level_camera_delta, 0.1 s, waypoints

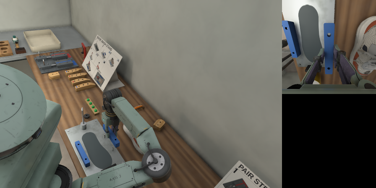R -56 803 676, 1 100 -1, 82 0 57, 23. Base. Camera 916, 8 61 79, 99 -13 0

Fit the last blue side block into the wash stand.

R487524506501493501489 B500500500
